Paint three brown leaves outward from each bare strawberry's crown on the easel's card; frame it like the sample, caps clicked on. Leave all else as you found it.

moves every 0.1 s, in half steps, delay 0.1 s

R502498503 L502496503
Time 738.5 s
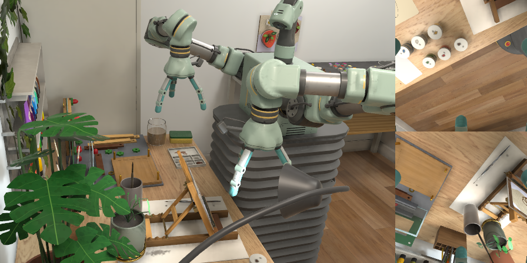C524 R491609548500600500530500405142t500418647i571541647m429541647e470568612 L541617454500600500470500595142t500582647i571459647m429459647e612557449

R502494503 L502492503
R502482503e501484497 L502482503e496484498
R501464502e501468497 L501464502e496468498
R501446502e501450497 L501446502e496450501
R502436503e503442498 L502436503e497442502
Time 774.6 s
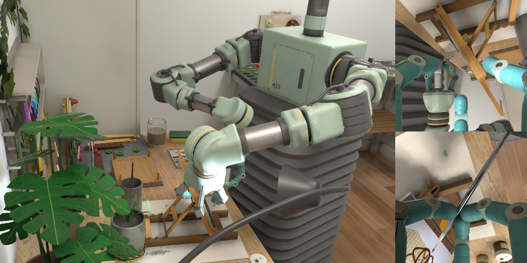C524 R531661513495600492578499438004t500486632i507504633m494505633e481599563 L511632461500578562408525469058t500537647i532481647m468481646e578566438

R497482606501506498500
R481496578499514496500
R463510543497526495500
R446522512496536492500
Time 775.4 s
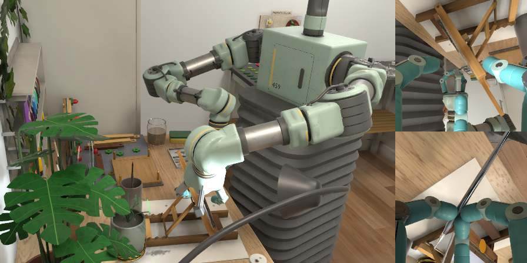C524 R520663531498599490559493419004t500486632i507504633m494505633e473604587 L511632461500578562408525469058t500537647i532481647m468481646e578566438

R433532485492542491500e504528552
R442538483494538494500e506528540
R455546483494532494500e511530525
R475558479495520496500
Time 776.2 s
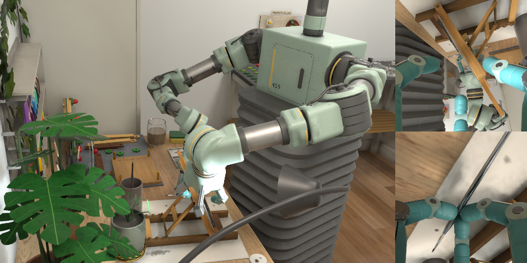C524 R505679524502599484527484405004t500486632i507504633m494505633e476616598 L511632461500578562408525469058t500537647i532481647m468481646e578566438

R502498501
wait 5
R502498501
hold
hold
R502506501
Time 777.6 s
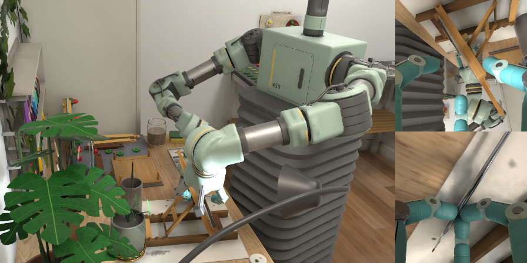C524 R506683524501599484527484405004t500486632i507504633m494505633e478618598 L511632461500578562408525469058t500537647i532481647m468481646e578566438

R502522501
R501516503
hold
hold
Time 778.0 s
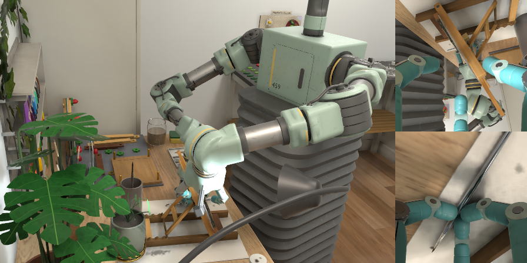C524 R506686524501599484527484405004t500486631i507504632m494505632e479620598 L511632461500578562408525469058t500537647i532481647m468481646e578566438

hold
Rt500502499i497498497m503497497 L494506511501500498500
Rt500498500i503502499m496501499 L488514519502502494500
Rt500493501i510505500m490505500 L485520527502504492500
Rt500491502i512506501m488506501 L487520527502506492500
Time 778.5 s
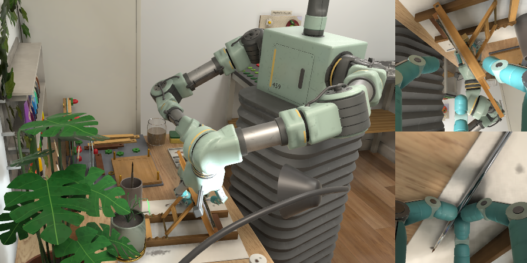C524 R506687524501599484527484405004t500486631i507505632m493505632e479620598 L510633462501578562409526469058t500537647i532481647m468481646e577567439

Rt500491503i510505501m490505501 L492520525504504495500
R501498504t500491504i505503501 L497518522504504495500
R501488504t500492504 L501518521504504495500
R499474508t500492505 L503520522502504494500
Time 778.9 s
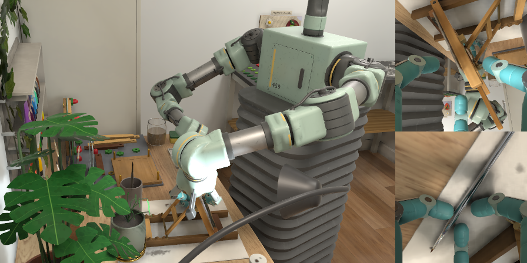C524 R506687523501599484527484405025t500481630i519510632m482511632e479620598 L508637466506577564409531472058t500537647i532481647m468481646e572570442

R499452510t500494504 L503520522502504494500
R498430512t500500501 L503520522501504496500
R498412514t500503499 L506518521503504497500
R498400518t500504498 L507518519503504497500
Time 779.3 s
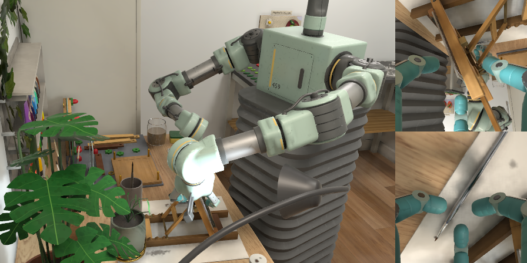C524 R505680525501599484527484405031t500474635i519511633m481511632e477617599 L509641470510575565409534475058t500537647i532481647m468481646e569573443

R498394525 L506512514
R500392534e469430517
R500394546
R502394558
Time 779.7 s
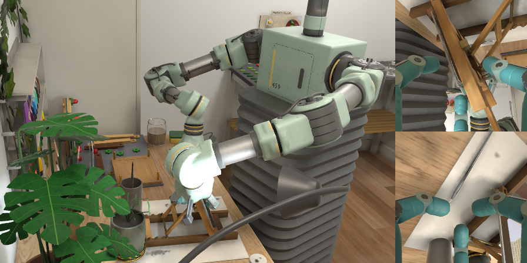C524 R505662529501599484527484405028t500477633i519511633m481511632e472607600 L509643472513574566409536477058t500537647i532481647m468481646e568575444

R504394566
R504398564
R504428545
R503464522
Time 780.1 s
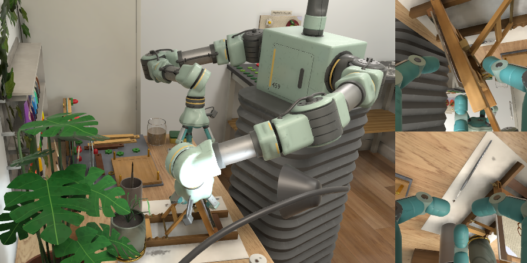C524 R505644539501599483527484405028t500478633i519511633m481511632e468595608 L509643472513574566409536477058t500537647i532481647m468481646e568575444

hold
R502498501
hold
hold
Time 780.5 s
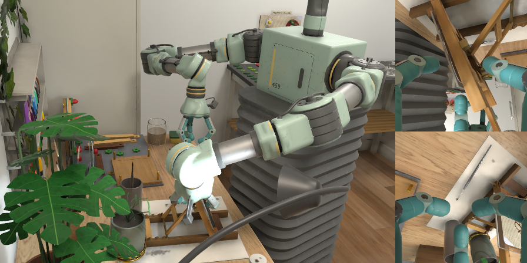C524 R505640542501599484527484405028t500478633i519511633m481511632e467592610 L509643472513574566409536477058t500537647i532481647m468481646e568575444

Rt500493506i506504506m494503506 L503496503
Rt500475515i522513515m478513515
Rt500458515i537522515m463521515
Rt500455507i543525507m457525507
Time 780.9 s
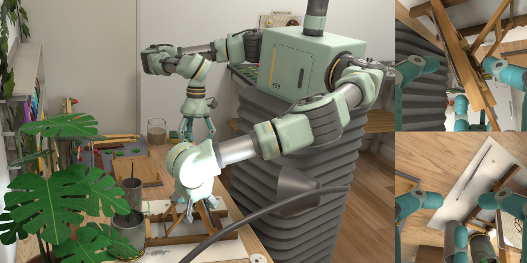C524 R505640542501599484527484405059t500462644i532519644m468519644e467592610 L509643472513574566409536477058t500537647i532481647m468481646e568575444

Rt500466500i529517500m471517501
Rt500480497i517510497m483510497
Rm493504498
Rt500497499
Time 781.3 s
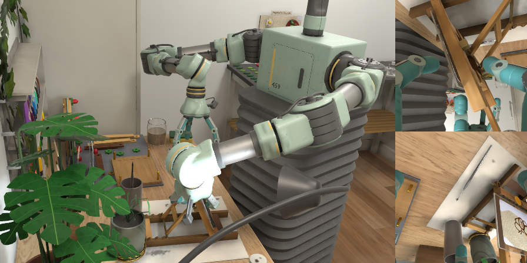C524 R505640542501599484527484405142t500420647i569540647m431540647e467592610 L509643472513574566409536477058t500537647i532481647m468481646e568575444

hold
R502498501
Rt500506500i497498500m504498500 Lt500495500i496502500m503502500
Rt500513500i490494500m511494500 Lt500488500i490506500m510506500
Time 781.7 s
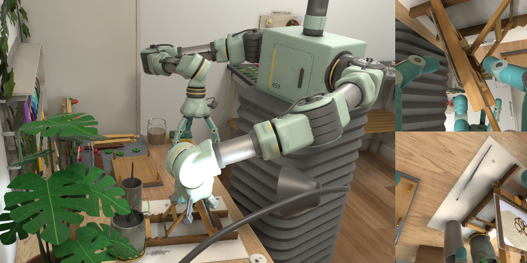C524 R505640542501599484527484405142t500418646i570541647m429541647e467592610 L509643472513574566409536477058t500537647i532481647m468481646e568575444

Rt500512500i490494500m510494500 L503496503t500487500i490506500
Rt500509500i491495500m510494500 Lt500487500i490506500m510506500
Rt500506500i491495500m510494500 Lt500489500i489506500m510506500
Rt500505500i491495500m510494500 Lt500494500i495503500m509505500
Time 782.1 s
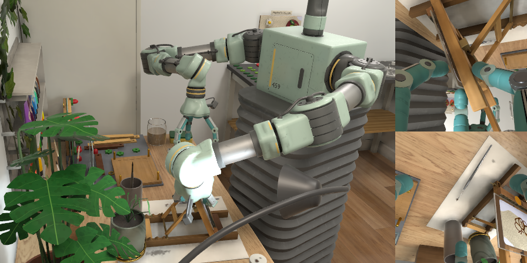C524 R505640542501599484527484405119t500433647i559534647m442533647e467592610 L509643472513574566409536477032t500522647i521488647m478488647e568575444

Rt500505500i491495500m510494500 Lt500501499i495503500m502501500
Rt500506500i491495500m510494500 Lt500494498i496503498m503502498
Rt500507500i491495500m510494500 Lt500488495i489507494m509507495
Rt500508500i491494500m510494500 Lt500480491i481512488m518512489
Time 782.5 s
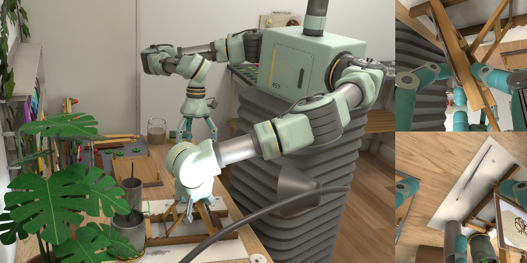C524 R505640542501599484527484405096t500440647i548528647m455526647e467592610 L509643472513574566409536477024t500521647i516489647m483489646e568575444

Rt500509500i490494500m510494500 Lt500473485i473517480m527517481
Rt500509500i490494500m510494500 Lt500474486i478517483m522516483
Rt500508500i489494500m511494500 Li480516484m520516485
Rt500511500i489494500m511494500 Lt500475487i481516485m518515487
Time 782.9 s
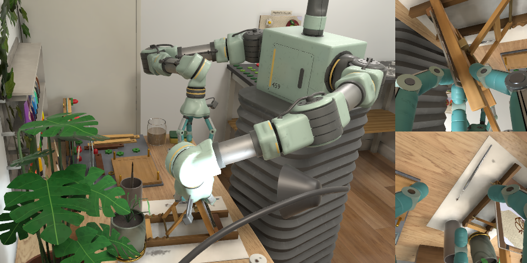C524 R505640542501599484527484405071t500451647i536521647m466519647e467592610 L509643472513574566409536477015t500519647i509490644m490490643e568575444

Rt500512500i489494500m511494500 Li482515486m517514488
Rt500512500i488493500m511494500 Lt500476487m516514488
Rt500513500i490494500m505497500 Li483515486
Rt500513499i494497499m505497499 Lt500477488i483515487m515514489
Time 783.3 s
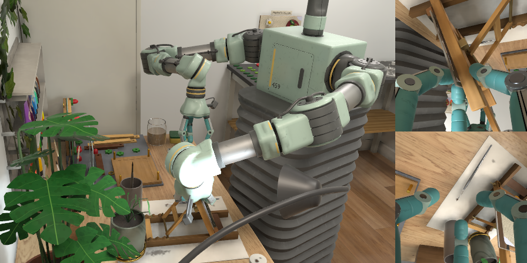C524 R505640542501599484527484405042t500465647i523513647m479512647e467592610 L509643472513574566409536477015t500520647i509490644m490490643e568575444

Rt500513499i496498499
Rt500507497i489494495m511493495
Rt500502500i499499500m501499500 Li484515487m514514489
Rt500504499i494496498m506497498
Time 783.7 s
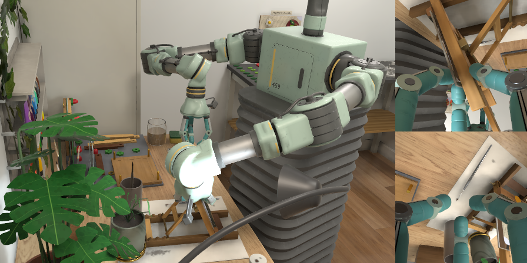C524 R505640542501599484527484405021t500478645i514509645m486508645e467592610 L509643472513574566409536477015t500520647i509490644m490490643e568575444

Rt500514495i486491492m514492492 Lm514514490
Rt500499501i501500501m499501501 L503498505
Rt500497502i507505503m492504503
hold
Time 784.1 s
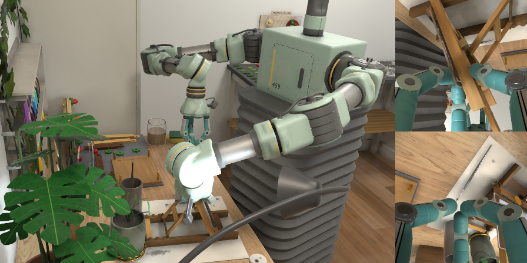C524 R505640542501599484527484405009t500483644i510505643m491505643e467592610 L509643472513574566409536477015t500520647i509490644m490490644e568575444

Rt500498501i506504502
Lm513514490
Rm499501501 Li484516488
hold
R504498499 Li485516487
R509500497499496497500
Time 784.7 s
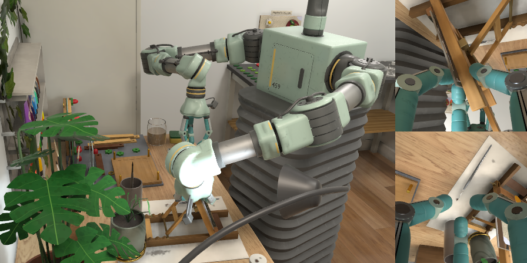C524 R505640542501599484527484405025t500479646i518510646m482510647e467592610 L509643473513574566409536477015t500520647i509490644m490491644e568575444

R514502494497490495500 Li485516488
R520504490494484492500e502508501 Lm512514491
R526506485492480491500e500506500
R533506483489476488500e501508503
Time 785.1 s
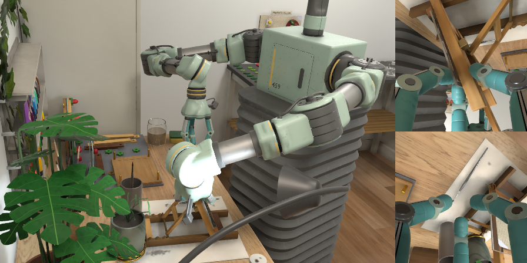C524 R507640541505598483531482407025t500479646i518510646m482510647e468593609 L509643473513574566409536477015t500520647i509491644m490491644e568575444

R538506479485472487500e503516503 Li486516488m512515491
R543506476484470484500e506522502
R551506472481466481500e506526500
R559504468478464478500e506526500 Lm511515491
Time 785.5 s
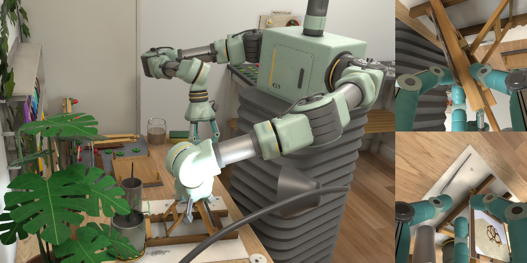C524 R513642537515596477544472414025t500479646i518510646m482510647e468595610 L509643473513574566409536477015t500520647i509491644m490491644e568575444

R564500466472462476500e508530501
R568494465468462475500e510530501
R570490464464464474500e510530503
R572482460459466472500e511534504 Lm511515492
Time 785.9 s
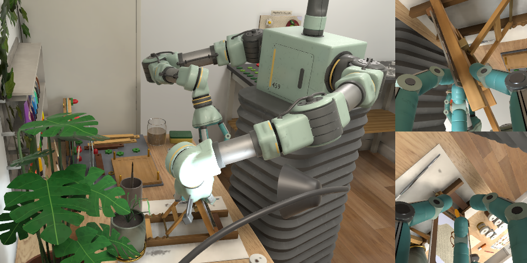C524 R524642531534589468556454431025t500479646i518510646m482510647e469600609 L509643473513574566409536477015t500520647i509491644m490491644e568575444

R572476458455468471500e514538502 Li487516488m510515492
R571468456450472471500e516542501
R567460454447476470500e516538503
R560452452442482471500e518540504
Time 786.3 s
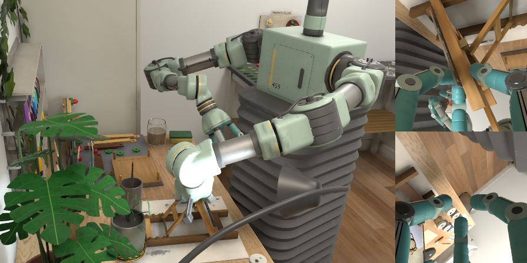C524 R537638523555571457558430458025t500479646i518510646m482510647e471606609 L509643473513574566409536477015t500520647i509491644m490491644e568575444

R549444451438488470500e520540504
R537440449438496472500e519542506
R524436447437506473500e521542507
R509436446437516475500e523544507
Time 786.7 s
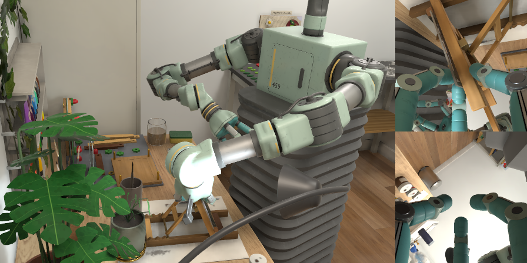C524 R547629514570541442546411492025t500479646i518510646m482510647e474613610 L509643473513574566409536477015t500520647i509491644m490491644e568575444

R494436448438524478500e525544508 Li487517489
R482440452439530480500e527544509 Lm509515493
R470444457444536484500e529546507
R464450463447544487500e532548506
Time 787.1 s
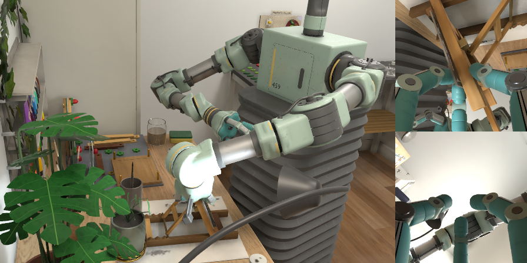C524 R546617504566507425534408521025t500479646i518510646m482510647e478620611 L509643473513574566409536477015t500520647i509491644m490491644e568575444

R461458471452548491500e534550505 Li488516489m508514493
R461466477459554497500e535550501 Lt500477488i489516489
R459478485466556502500 Li489516490m507514494
R457494490477560505500e540550500 Lt500478488
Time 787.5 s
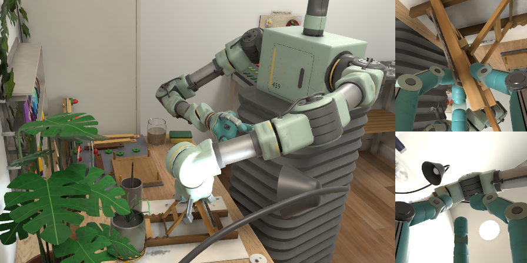C524 R538609497543479412537415538025t500479646i518510646m482510647e483627612 L509643473513574566409536477015t500520647i509491644m490491644e568575444

R453510495487562508500e541548503
R452522499496562511500e537542502 Li490516490m506514494
R453536504506560514500e539540502
R453548510516558516500e539538504 Lt500477488i489516490m507514494
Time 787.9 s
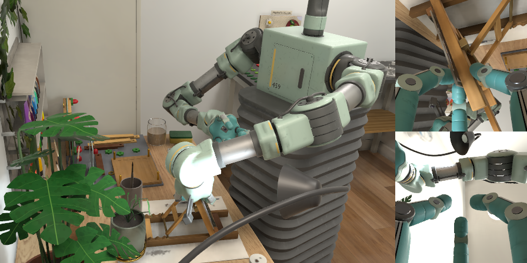C524 R529610496511471405554421530025t500479646i518510646m482510647e490635613 L509643473513574566409536477015t500520647i509491644m490491644e568575444

R457560516524556518500
R464566520529550520500
R471570524535544522500
R479570527539538521500
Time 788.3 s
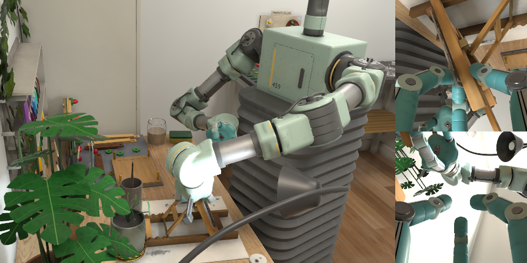C524 R520620498481482404567426500025t500479646i518510646m482510647e497642614 L509643473513574566409536477015t500520647i509491644m490491644e568575444

R484570531542534520500 Lm506514494
R492568531542528520500
R495564534542524520500 Li490516490
R500560534540518519500
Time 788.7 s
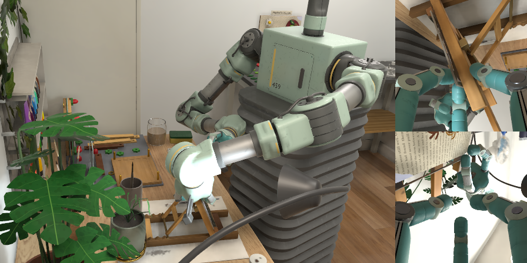C524 R516633502462501408573439469026t500479646i518510646m482510647e502646615 L509643473513574566409536477015t500520647i509491644m489491644e567575444

R502552532539514517500
R503546530535510515500
R506540527534508513500
R505534525528506511500 Lm505514495
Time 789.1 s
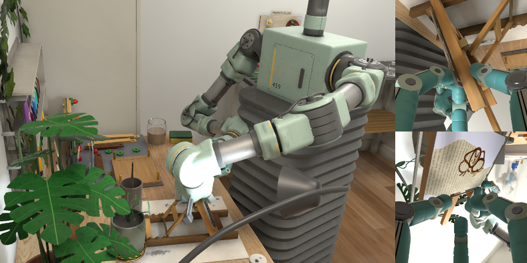C524 R516644508452518414575457449026t500479646i518510646m482510647e507649616 L509643473513574566409536477015t500520647i509491644m490491644e567575444

R506526521524504510500
R505518516517502507500
R505512512513502506500 Lt500476487
R504508508
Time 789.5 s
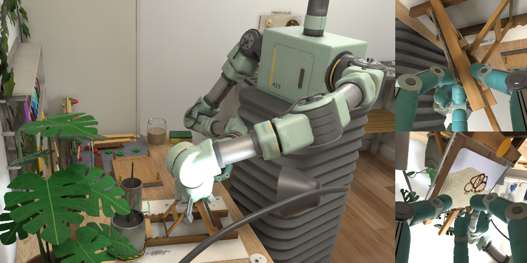C524 R517650512448528419576471442026t500479646i518510646m482510647e510651616 L509643473513574566409536477015t500520647i509491644m489491644e567575444

hold
L501498503498500499500i490517490
hold
hold
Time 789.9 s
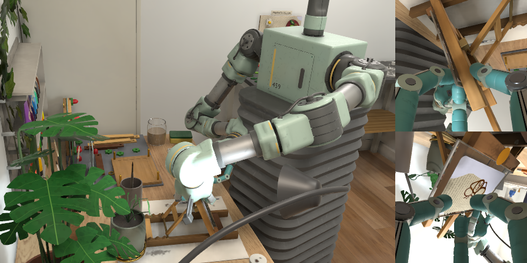C524 R517651513447529420576473440026t500479646i518510646m482510647e511651616 L509643473513574566409536477015t500520647i509491644m489491644e567575445

R494502500 Lm504514495
R486504498 L501500503
R482506496 L501502503
R485506495502498501500 L501504503
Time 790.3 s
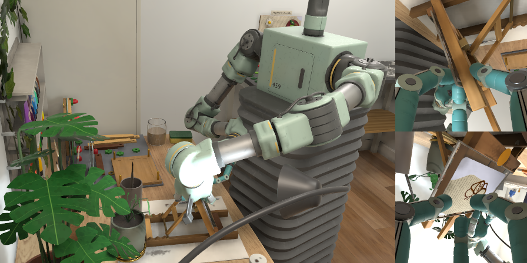C524 R516652513447529420576473440026t500479646i518510646m482510647e510651617 L509643473513574566410536477015t500520647i509491644m489491644e567575445

R489504496
R488504498 L501506503
R490502499 Lt500476487m505515495
R494502498
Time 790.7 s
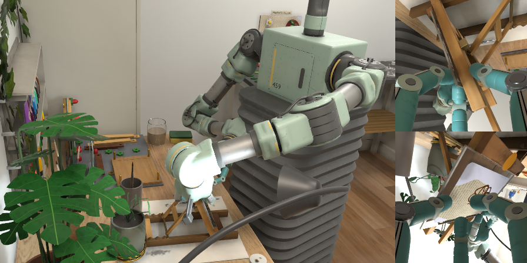C524 R513653512448530420576474441026t500479646i518510646m482510647e508649617 L509643473513574566410536477015t500520647i509491644m489491644e567575445

R497498495 Lt500475486i490518489
R501498492t500499501
R501498492
R502500492
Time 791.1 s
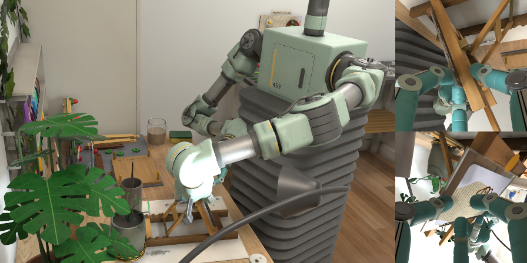C524 R513653511448530420576474441024t500481646i518510646m482510647e507649616 L509643473513574566410536477015t500520647i509491644m489491644e567575445

R501500492 Li489518489
R501498492t500497502 Lm506516495
R501498490 L501506504
R502498488 L501506504
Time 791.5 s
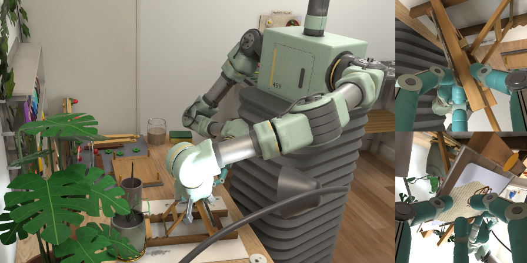C524 R513653510448530420576474441025t500480646i518510646m482510647e508650615 L509643472513574566409536477015t500520647i509491644m489491644e567575445

R502500488 Lm505515495
R502500486 Li490518489
Rt500501500
Rt500502499
